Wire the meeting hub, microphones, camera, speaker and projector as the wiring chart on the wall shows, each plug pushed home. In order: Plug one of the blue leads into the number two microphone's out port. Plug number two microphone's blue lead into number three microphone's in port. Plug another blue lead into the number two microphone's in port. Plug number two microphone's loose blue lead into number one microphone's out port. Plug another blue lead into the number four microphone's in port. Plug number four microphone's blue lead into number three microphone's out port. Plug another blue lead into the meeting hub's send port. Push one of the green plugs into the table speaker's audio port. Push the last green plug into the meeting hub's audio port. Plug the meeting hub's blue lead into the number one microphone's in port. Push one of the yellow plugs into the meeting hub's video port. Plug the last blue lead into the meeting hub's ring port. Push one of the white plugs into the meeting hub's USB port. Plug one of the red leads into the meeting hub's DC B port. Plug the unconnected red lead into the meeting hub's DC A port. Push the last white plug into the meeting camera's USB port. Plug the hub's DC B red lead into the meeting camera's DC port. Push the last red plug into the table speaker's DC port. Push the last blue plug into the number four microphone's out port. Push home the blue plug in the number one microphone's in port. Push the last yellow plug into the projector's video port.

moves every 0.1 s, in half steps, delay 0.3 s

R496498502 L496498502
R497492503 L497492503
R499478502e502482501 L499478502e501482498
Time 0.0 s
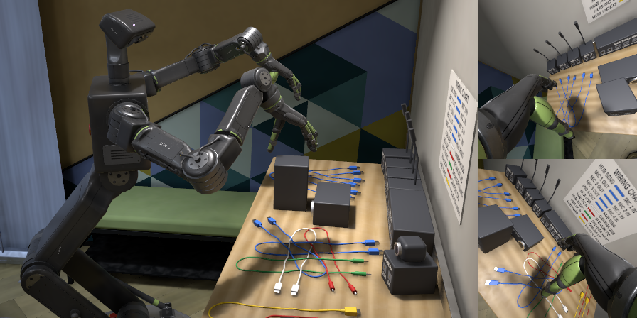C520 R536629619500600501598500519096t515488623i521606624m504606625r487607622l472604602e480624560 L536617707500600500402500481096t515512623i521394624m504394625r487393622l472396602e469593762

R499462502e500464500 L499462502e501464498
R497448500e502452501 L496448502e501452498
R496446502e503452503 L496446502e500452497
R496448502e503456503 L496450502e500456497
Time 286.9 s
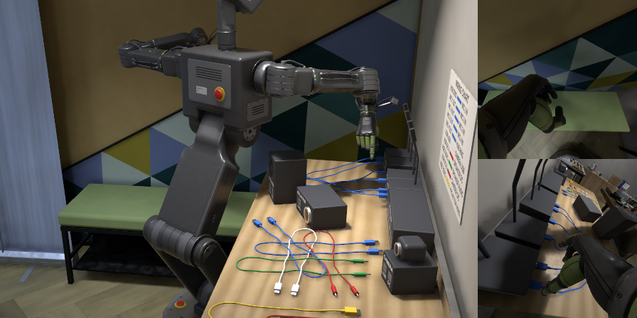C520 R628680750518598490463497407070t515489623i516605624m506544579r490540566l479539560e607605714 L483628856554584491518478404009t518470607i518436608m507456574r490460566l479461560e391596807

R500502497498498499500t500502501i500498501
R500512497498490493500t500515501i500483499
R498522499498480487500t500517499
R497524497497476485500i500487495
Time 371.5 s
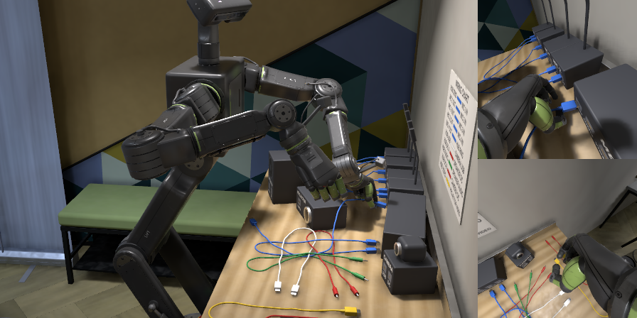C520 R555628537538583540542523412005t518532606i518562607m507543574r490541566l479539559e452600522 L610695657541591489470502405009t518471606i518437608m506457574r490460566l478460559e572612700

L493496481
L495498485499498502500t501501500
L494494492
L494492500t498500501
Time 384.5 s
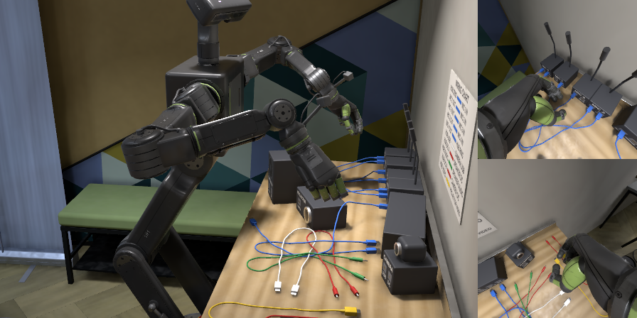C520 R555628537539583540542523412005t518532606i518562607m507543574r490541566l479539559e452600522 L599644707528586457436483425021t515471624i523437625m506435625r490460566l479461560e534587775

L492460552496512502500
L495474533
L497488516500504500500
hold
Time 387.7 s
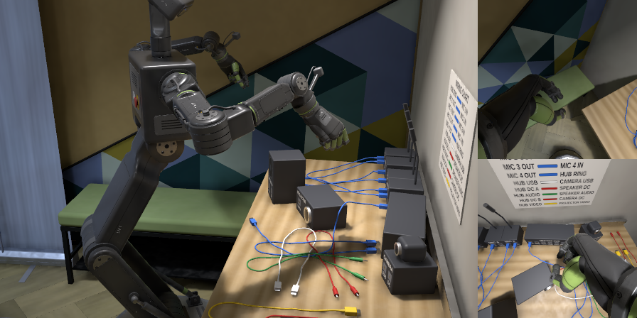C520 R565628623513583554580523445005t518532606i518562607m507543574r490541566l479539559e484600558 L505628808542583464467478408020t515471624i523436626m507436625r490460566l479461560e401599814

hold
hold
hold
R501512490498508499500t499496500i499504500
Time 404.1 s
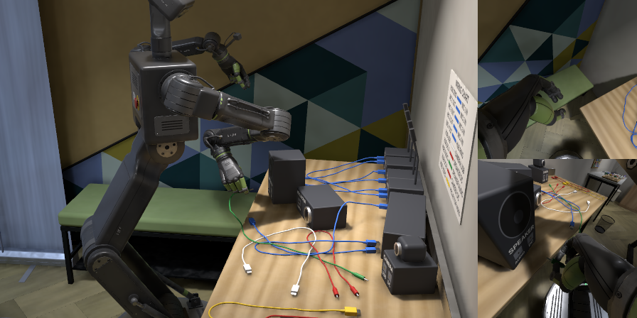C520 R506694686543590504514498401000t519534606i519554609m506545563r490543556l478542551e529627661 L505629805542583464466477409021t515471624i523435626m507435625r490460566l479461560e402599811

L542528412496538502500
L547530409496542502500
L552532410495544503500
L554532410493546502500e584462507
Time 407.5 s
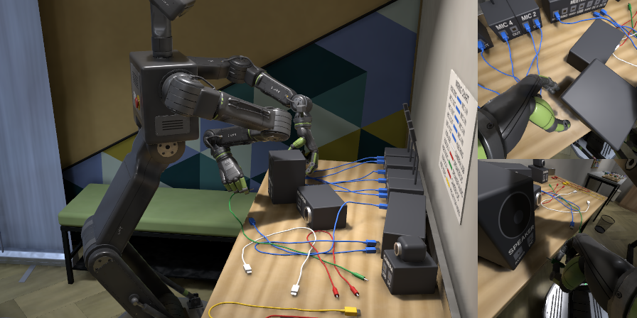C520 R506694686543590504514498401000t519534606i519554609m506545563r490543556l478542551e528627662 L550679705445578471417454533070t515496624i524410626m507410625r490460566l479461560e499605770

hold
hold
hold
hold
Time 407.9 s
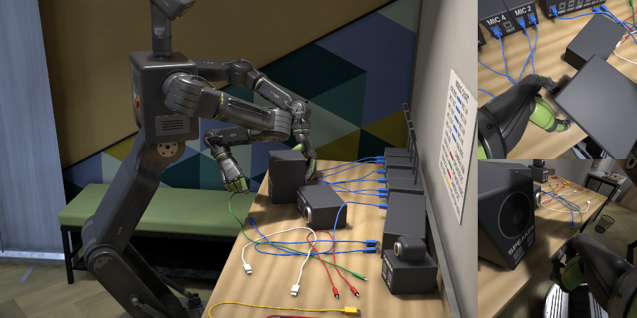C520 R506694686542590504514498401000t519534606i519554609m506545563r490543556l478542551e528627662 L549683702445578471417454533070t515496624i524410626m507410625r490460566l479461560e499607769

R513496506500498503500t500510494i503488493r499500501e506498490
R531494516499494507500t500513492i503486491r499500500
R544492520501494508500t500514492i503484490e518464494
R547492522501494508500e519450503
R541494517500494506500t501515491e513460503
R529496509e507470504
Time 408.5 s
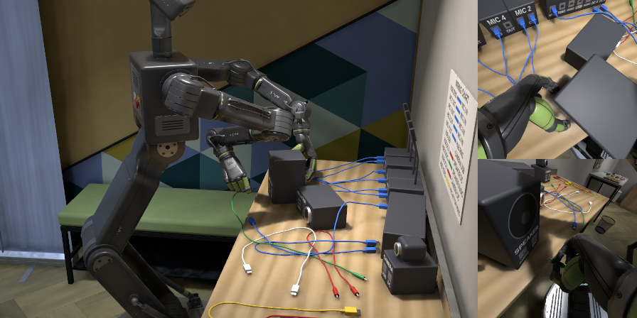C520 R509694688540592505516498401000t518535606i519554609m506545563r490543556l478542551e529626660 L549683702445578471417455533070t515496624i524410626m507410625r490460566l479461560e499607769

R516498500e505478504
Re502492501
hold
hold
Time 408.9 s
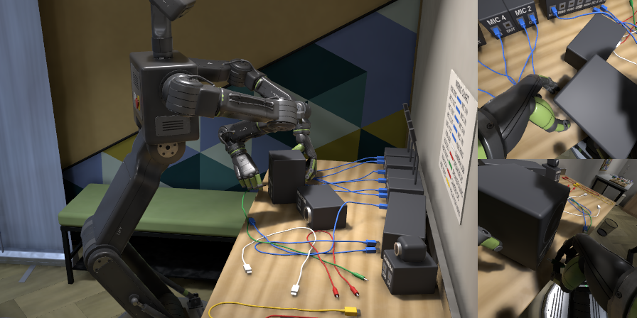C520 R518693691536593507520499402000t518535606i519553609m506545563r490543556l478542551e532617661 L549683702445578471417454533070t515496624i524410626m507410625r490460566l479461560e499607769

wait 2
R501496498
R504494498
R506494500
R507498501
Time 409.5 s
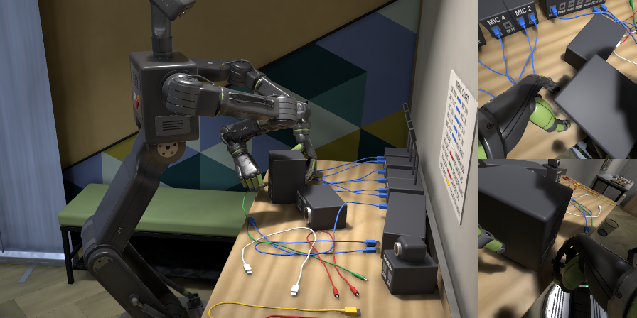C520 R519693691536593507520499402000t518535606i519553609m506545563r490543556l478542551e533616661 L549683702445578471417454533070t515496624i524410626m507410625r490460566l479461560e499607769

R507498501
R507498501t502516490i503483488
R509498502t503519487i504480485
R510498504t504522485i505478483
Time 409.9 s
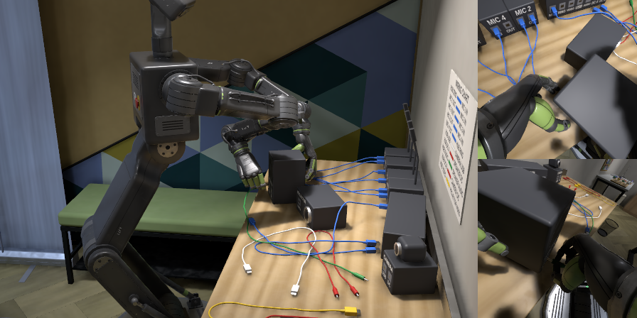C520 R520693691536593507520499402000t517535606i519553609m506545563r490543556l478542551e533615660 L549683702445578471417454533070t515496624i524410626m507410625r490460566l479461560e499607769

Rt505525482i506476480
Rt505527480i507474477
Rt505529477i507473474
hold
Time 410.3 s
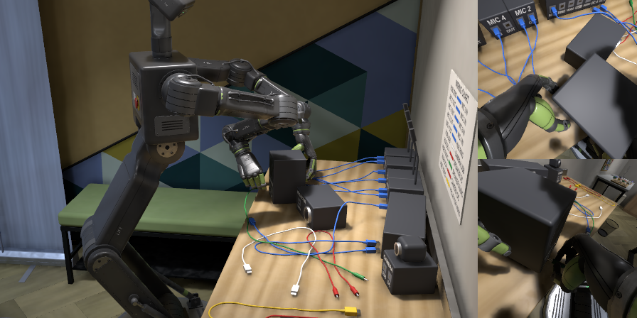C520 R521693692536593507520499402000t517535606i519553609m506545563r490543556l478542551e533615660 L549683702445578471417455533070t515496624i524410626m507410625r490460566l479461560e499607769

hold
Li500501500
Rt504525481i506474478m500500499
Rt504521485i506477482m500501498r500501498l500501498
Rt503517488i504480486
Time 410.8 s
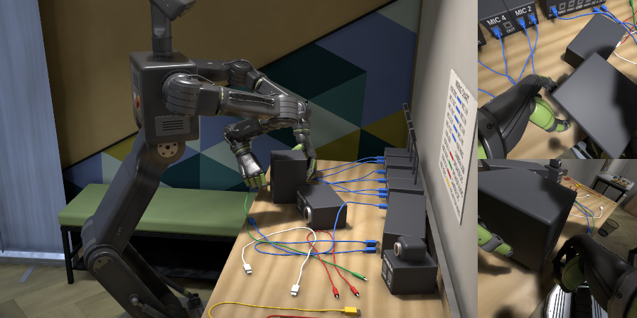C520 R521693692536593507520499402000t517536606i519554609m506545563r490543556l478542551e533615660 L549683702445578471417455533071t515496624i524410626m507410625r490460566l479461560e499607769

R493500496500504500500t503514491i504484489 Li500502500
R487502494500506500500l500500501
R488502495t502514491m500499501r500500501
hold
hold
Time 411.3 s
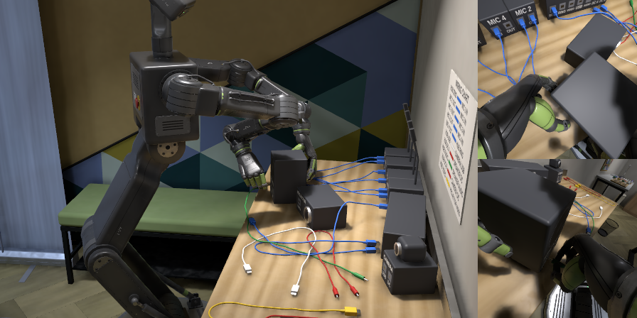C520 R521693692536593506519499402000t518535607i519554609m506546561r490544554l478543549e533615660 L549683702445578471417455533071t515496624i524410625m507410625r490460566l479461560e499607769

hold
Li500502500
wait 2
Li501502500
R497498500
hold
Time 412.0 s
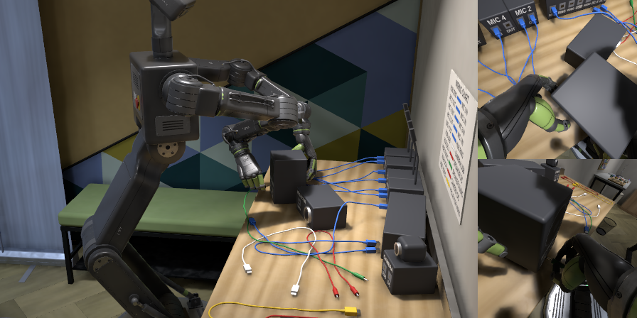C520 R520693691536593506517499402000t518535606i519553609m506545562r490544555l477543550e533616660 L549683702445578471417454533070t515496624i524411625m507410625r490460566l479461560e499607769

R497498500 Li500501500
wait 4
R499500502499508502500
R500500503500516503500 Li499500500
R500498503502512501500
hold
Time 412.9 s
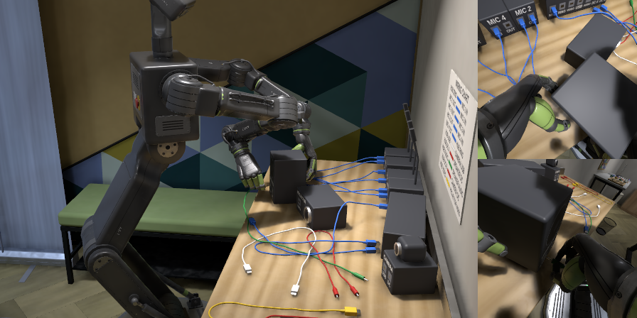C520 R520694691536593505517499401000t518535606i519553609m506545562r490544555l477543550e533616661 L549683702445578471417454533070t515496624i524411625m507410625r490460566l479461560e499607769

R498498499
Li501499500
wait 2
R501498498
R504498498
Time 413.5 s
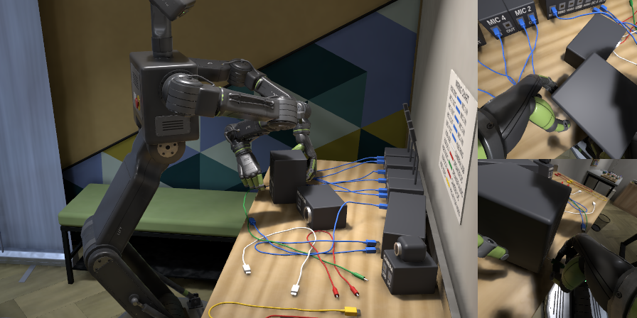C520 R520694692535594503510500401000t518535606i519553609m506545562r490544555l477543550e533617660 L549683702445578471417454533070t515496624i524411625m507410625r490460566l479461560e499607769

R507498498
R506498500
R507498501
R508498499t502518489i504482487m500500501l501499500
R507498498t502521486i505479484
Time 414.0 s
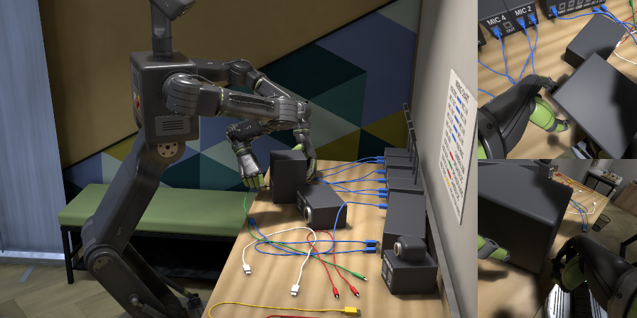C520 R521694692535594503510500401000t518535606i519553609m506545562r490544555l477543550e533617660 L549683702445578471417454533070t515496624i524411625m507410625r490460566l479461560e499607769

R507498498t503523483i506477481
R507498498t504526481i506475478
Rt505528478i507473475
R507498498500502500500t505529477i508472474
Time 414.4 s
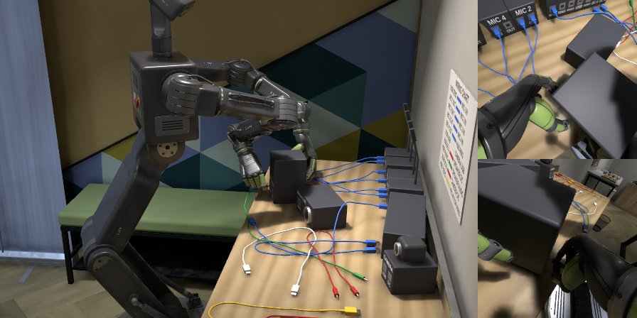C520 R522694692535594503510500401000t518535606i519553609m506545562r490544555l478542550e533616660 L549683702445578471417455533070t515496624i524410625m507410625r490460566l479461560e499607769

hold
hold
R505492497
R505490497
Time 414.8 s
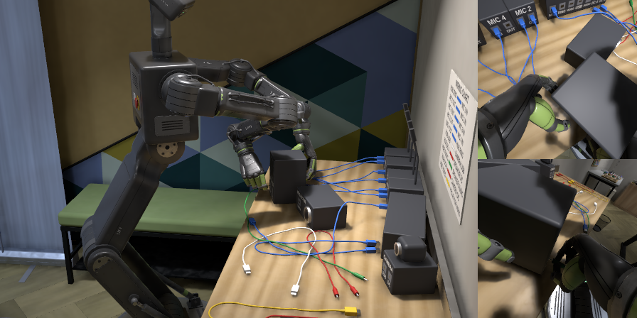C520 R522694692535594503510500401000t517536606i519554609m506545563r490544555l478542550e533616660 L549683702445578471417455533070t515496624i524410625m507410625r490460566l479461560e499607769

R507492495
R505496494
R503498497 Li499501500
R501500498
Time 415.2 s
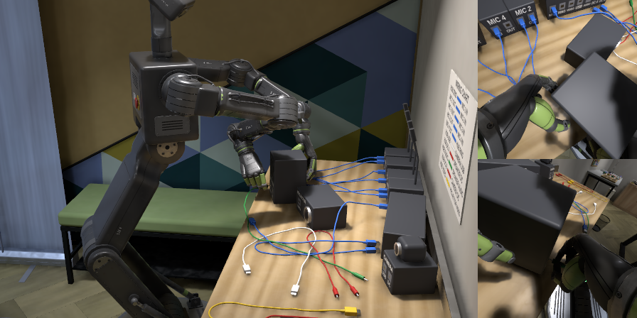C520 R522693692535594503510500400000t517536606i519554609m506545563r490544555l478542550e533616660 L549683702445578471417455533071t515496624i524410625m507410625r490460566l479461560e499607769

R500498500
R499496502 Li500502500
R500494500
Li500503501
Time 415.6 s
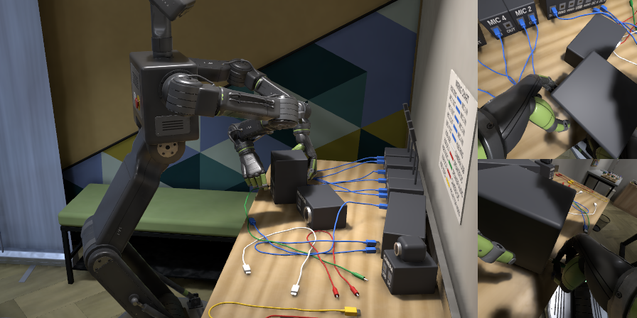C520 R523693692535594503510500400000t517536606i519554609m506545563r490544555l478542550e533616659 L549683702445578471417455533071t515496624i524409625m507410625r490460566l479461560e499607769

R500496497
hold
Li500503500
Li500503500
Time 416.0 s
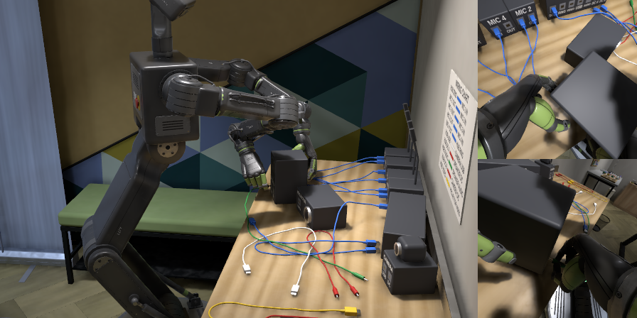C520 R523693692535594503510500400000t517536606i519554609m506545563r490544555l478542550e533616660 L549683702445578471417455533071t515496624i524410625m507410625r490460566l479461560e499607769

Li500503500
hold
R501496498500502500500t506528476i508471473 Li500503500
R508494499500514500500t506529475i508471472 L491500498
R516492503500526500500 L487500497
R523492501500520497500 L484500497500500500500i500505500
R526492501i508470471 L481502494
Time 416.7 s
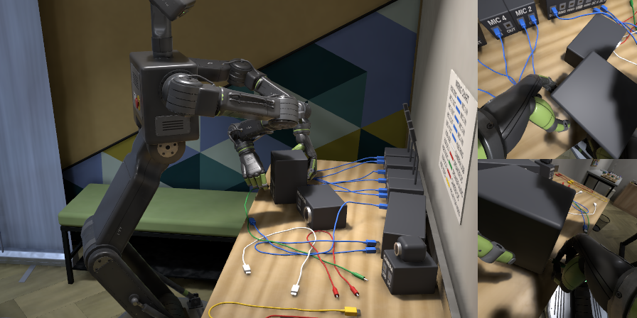C520 R522693692534594503509500400000t517536606i519554609m506545563r490544555l478542550e533616659 L549683702445578471417455533070t515496624i523410625m507410625r490460566l479461560e499607769

R527494499 L480504493i501509501m500502500
R527494499 L478506492i501512501m500504500
R524494500 Li501515502m500506500
L480506493i501517502m500508500
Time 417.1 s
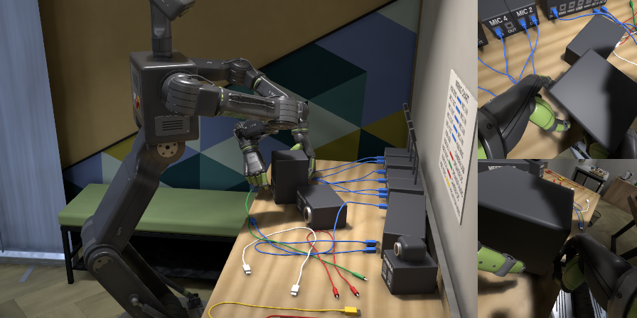C520 R524693692534594498498499400000t515537606i519555609m506545563r490544555l478542550e533616659 L548682702447579470416456532075t515496624i523404624m507407625r490460566l479461560e498606771

Rt509528477 Li500519502m500509500
Li500521501m500511500
Li500522501m500512500
Li500524501m500512500
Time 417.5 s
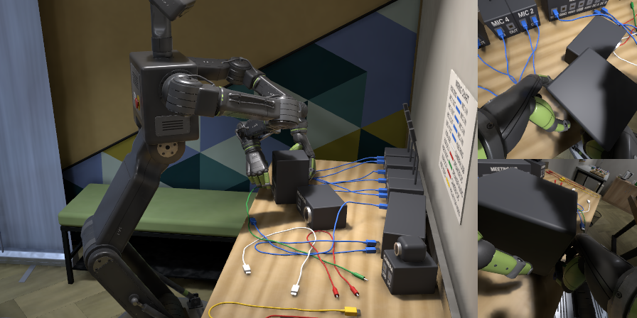C520 R526693693534594499498499400000t513538605i519555609m506545563r490544555l478542550e534616659 L548682702448580469415457531078t515496624i524402624m506405625r490460566l479461560e498606771

Li500525501m500513500
Li500525501m500513500
Rt508522484i506474480 Li500526500m500513499
R508496499500494497500t503508496i502490495 L481504491i500526500m500513499
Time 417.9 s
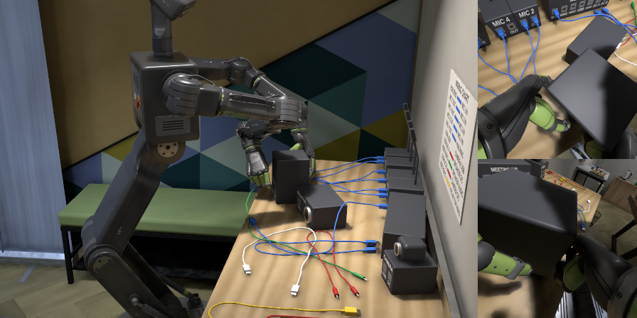C520 R526693692534594499497499400000t512538605i519556609m506545563r490544555l478542550e534616659 L548682702449580469415457531076t515496624i523404624m506407625r490460566l479461560e498605772

R503498500501488498500t500499500i500501500 L487502494i500527500
R500498500501486498500t501497500i500503500 L491500492i500526499
R497500500500488500500t501495500i499505500 L494500492i501524499
R496500499t504492502i499507499m500499505r500498504l500498504 Li501519499m501503500
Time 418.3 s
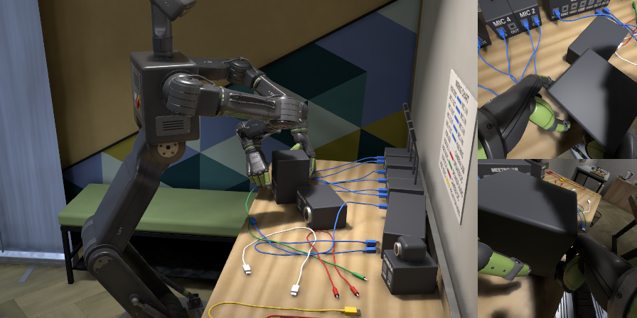C520 R526693692535594499499499400000t511538605i519555609m506545563r490544555l478542550e534616659 L548683703448580469415457530072t515496624i523407625m506410625r490460566l479461560e498605771

R496500499t504495501i499507499m500498507r500499503l500499503 L488496492i501516499m500496501
R489500498500498497500t504498501m500498507r500499505l501498506 Li501513499m500491501
R481500497501496493500t504500501i500502500m500500506r500499503l501499503 Li501511499
R476500497501496493500t504504499i501495498m500500504r500498506l501499505e492516509 L491496492i501509499m500495500
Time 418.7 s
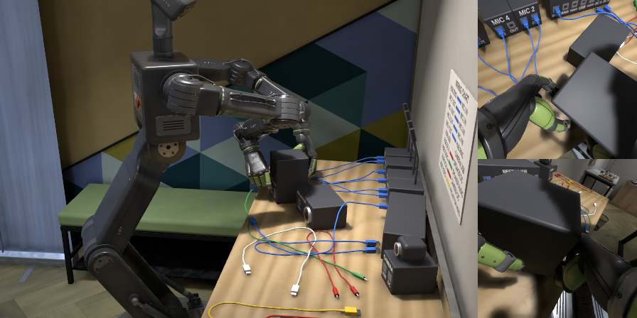C520 R526693693535594502507500400005t513532605i518560608m506545564r490543556l478541551e534615659 L550683703447579470416455531061t515496624i523418626m506421625r490460566l479461560e499606770

R473500495500498494500t502511495i502487495m500501500r500499502l501500501e492522503 Li501506499m500498500
R473502495500498494500t502518490i503482490m500500497r500500499l500501498e490528502 Li501504499
R479500497501498493500t500496502i500502502m500500502r500500502l500500502e492522503 Li501502500
R484500500i497505503r500499503l500500502e495514503 Li501500500
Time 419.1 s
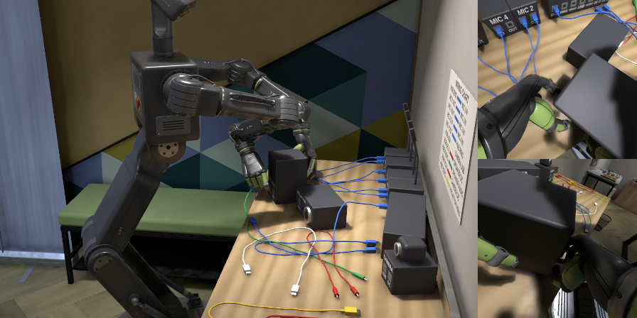C520 R523693692538592503509499400007t517531606i518564607m506543572r490541562l479539557e533616660 L549683703446579471417455532065t515496624i524420626m506412626r490460566l479461560e499607770

Rt499492503l501499503 Li501498500
Rt499496501 Li501497500
Rt499499500i499500499r500500501l500500501 Li500496500
Ri500499499 Li500496500
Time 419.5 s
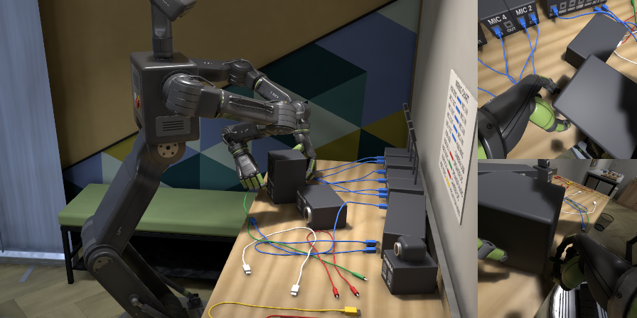C520 R520693692542591503510499400003t518534606i520561608m506543573r490540564l478539559e531621661 L548683702446579471417455532065t515496624i524420626m506411626r490460566l479461560e499607770

Rt500501500 Li500496500
Li499496500
Li499497500
Rt501504500i501495500
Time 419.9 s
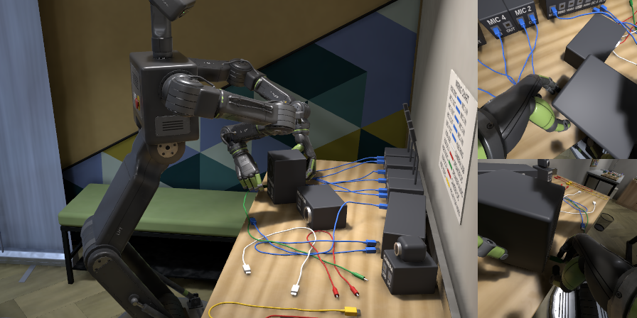C520 R519693692542591503510499401008t517530607i518563608m506543574r490540566l479539560e531621661 L548683702445578471417455533067t515496624i525415626m506411626r490460566l479461560e499607770

R493498499t500504500e497510497 Li500499500
R489498498500498500500t500504500i500499500e495516496
R486500498
R483500498i499502499
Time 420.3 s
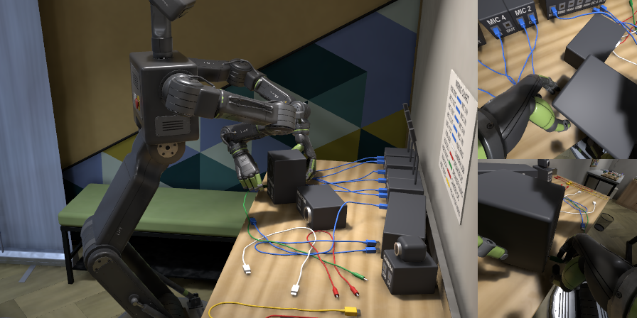C520 R519693692542591503510499401004t518533607i518561608m506543574r490540566l478539560e531621661 L548683702445578470417455533069t515496624i524411626m506411626r490460566l479461560e499607770

R483500498498498499500t500502500
R487500499t501499499i501496499e494516498
R493498499t501506495i502490495m500500498r500501498l501500498
Rt502514491i503483491m500500497r500500497l501500497
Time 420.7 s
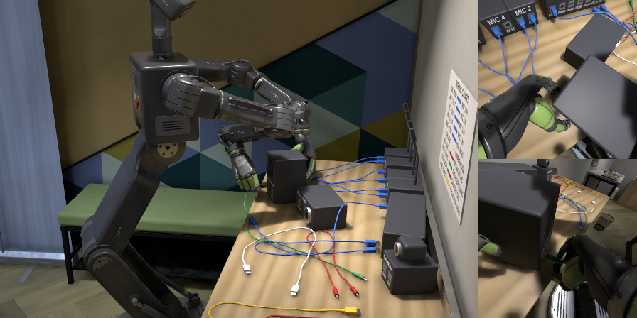C520 R516694692542591504511499401002t517536607i518562608m506543574r490540566l478539560e530623660 L548683702445578471417455533070t515496624i524411626m506411626r490460566l479461560e499607770

Rt502518488i504482488m500500497r500500497
Rt502517490i503483490m500500497r500500497l501500497
R499498502m500500497r500500497
Ri503483490m500500497r500500497l501500498
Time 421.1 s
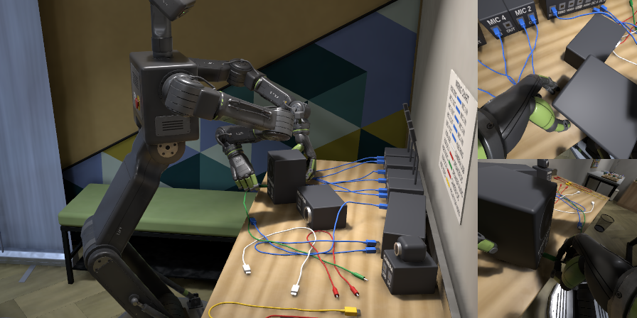C520 R515694691542591503512498401000t518540603i520556605m506543572r490540564l479539558e530626660 L548683702446579471417455533070t515496624i524411626m506411626r490460566l479461560e499607770

Rt504521485i505479485m500500497r500500497l500500498
R500498497500496500500t504525480i506475480m500500497l500500498
R502496494500490500500t505526479i506474479m500500497r500501497l500500498e507482501
R505496494500492500500t505526478i507474478m500500497l500501498e509474505 L496498499
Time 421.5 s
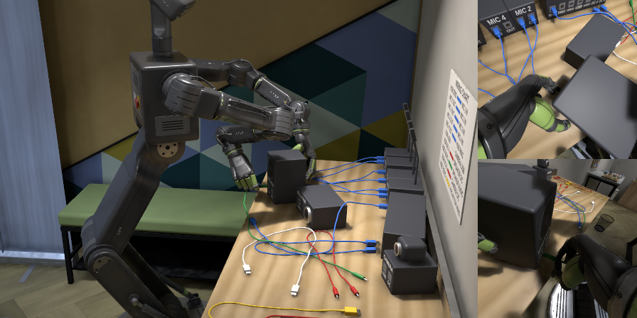C520 R515694692542591503512498401000t518541604i519555606m506543568r490540561l479539555e530626660 L548683702445578471417455533070t515496624i524411626m506411626r490460566l479461560e499607770

R510496495500496500500e509476502 L491500498
R515496497500500500500t506526478i507473478m500501498r499501499l500501499e506484500 L490500496
R518496500500504500500 L488500495
R523496501500508497500 L485502495
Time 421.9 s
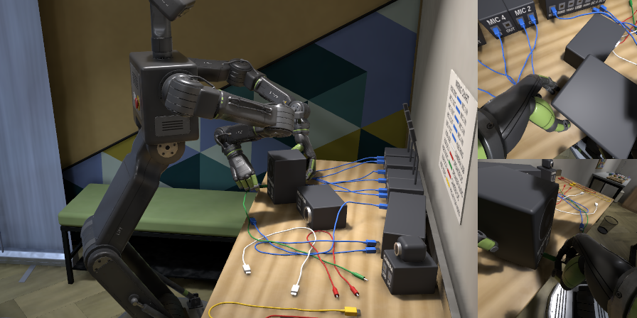C520 R515694691541591506517499401000t517542604i519555606m507543564r490541558l479540552e530623661 L548683702446579471417455533070t515496624i524411626m506411626r490460566l479461560e499607770

R523494501500508497500t506527477m500501499r500501499l500501499 L484504494
R521494503e506486500 L481504494i500506501
R520494501501504498500e506482502 L478506492i500508501
R521494500500506497500e506484500 L478508492i500511501
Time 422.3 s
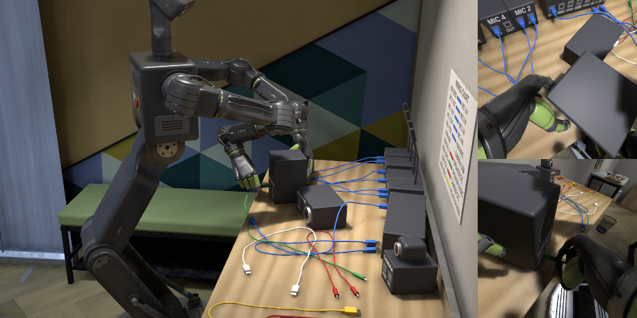C520 R517693691541591504514499401000t516542604i519556606m507544563r490541557l478541552e531621661 L546683702447579470416456532073t515496624i524405625m506409625r490460566l479461560e498606771

R523494501 L475508492i500514501m501506500
Li501516501m501508500
Li501519502m501510500
Li500522502m501512500
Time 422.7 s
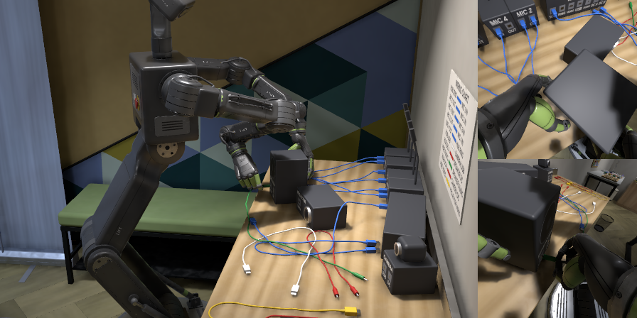C520 R518693691541591503511499401000t515542604i519556606m507545562r490542556l478541551e532619661 L546682702448580469415457531078t515496624i523401624m506405625r490460566l479461560e498606772

Li500523502m500513500
L474508491i500525501m500514500
Li500526501m500515500
Li500528501m501515500
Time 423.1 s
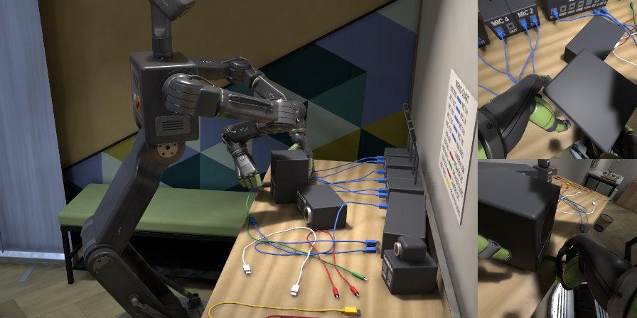C520 R519693691541591503511499401000t515542604i519556607m507545562r490542556l478541551e532619661 L547682702449580469415458531078t515496624i524401624m506405625r490460566l479461560e498605772

Li500529501m501516500
Rt507525478r500501500 L472508489i500530500m501516499
R511496499500498497500t506519485i505478485m500499503r500500501l500499501 L481506491i500531499m501516499
R506496500500496497500t503504496i501493496m500498507r500499503l501499503 L488502492i500531499m501516499
R500498500501496498500t502492502i499504501m500500508r500498508l501498507 L494500495i500530498
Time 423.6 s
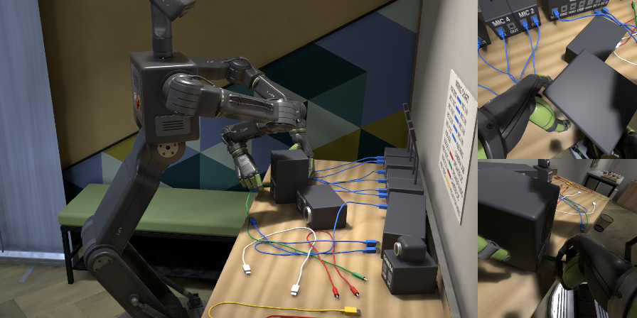C520 R519693691541591503511499401000t515543604i519556606m507545562r490542556l478541551e532619661 L547683702449580469414458530075t515496624i523404624m506407625r490460566l479461560e498605772

R499498502501496498500t502490502i499507501m500500509r500499505l500499505e499512492 L497498495
R501498498500496500500t503490503i499507501 L494498495m500505499
R500500497500496500500t502494502i499505501r500500502l500500502 L494494492i500517498m500495500
Rt501499500i500501500 Lt501500500i500509499m500489501
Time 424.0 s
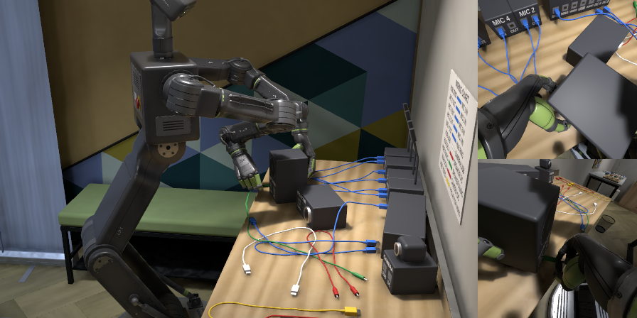C520 R518693691541591504513499401000t515540604i519557607m507543568r490541560l479540554e531619662 L549683703448580470415456530064t515496624i524415626m507418625r490460566l479461560e498606771

Rt500501499i500499500r500500502 Li500504500m500489501
Rr500500502l501500501 Lt502500500i500501500
Li500498500
Ri500499500 Lt502500500i500495500
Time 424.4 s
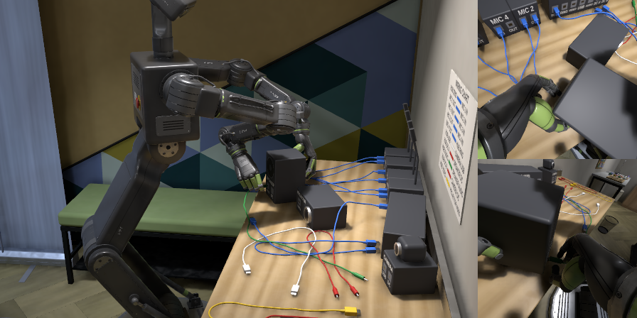C520 R519693692542591505515499401008t518531607i518564608m507544574r490541564l478539558e531621661 L549683703446579470416455532059t514496624i524427625m507418625r490460566l479461560e498607770

Li500492500
Li500491501
R500498497 Li500491500
Li500493500
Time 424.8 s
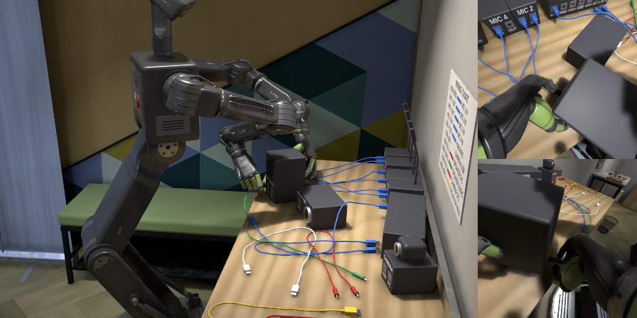C520 R519693692542591505515499401006t518532606i518562608m507544574r490541566l479539559e531621661 L549683703446578470417455533064t514495624i523423625m507411626r490460566l479461560e498607770

hold
Lt502500501
R498498496 Li500499500
hold
